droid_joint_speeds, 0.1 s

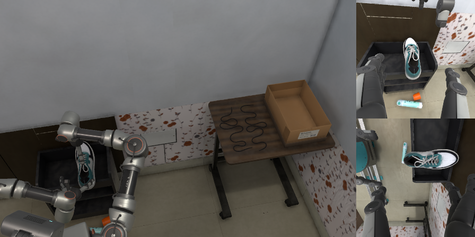R joints 110 36 -98 98 107 -92 68, 616 -217 714, 0 0 -100, 99 -13 0, 126, tips 0 -76 145, 23 102 129, 0 74 147, -23 102 129. L joints 104 -8 -106 112 -148 87 22, 497 -151 629, 85 -31 -42, -34 -94 0, 126, tips 0 76 145, 23 -74 147, 0 -74 147, -23 -74 147. Torso joints 303. Base. Camera -541 -318 2212, 60 -22 -77, -36 -93 -2

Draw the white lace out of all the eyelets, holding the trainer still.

[-0.01, 0.00, 0.02, 0.00, -0.01, -0.02, 0.00, 0.00, 0.000, 0.000, 0.000, 0.000, 0.000, 0.000, 0.000, 0.000, 0.000, 0.000, 0.000, 0.000, 0.00, 0.00, 0.01, 0.00, 0.01, 0.00, -0.01, 0.00, 0.000, 0.000, 0.000, 0.000, 0.000, 0.000, 0.000, 0.000, 0.000, 0.000, 0.000, 0.000, -0.070, 0.000, 0.000, 0.00]
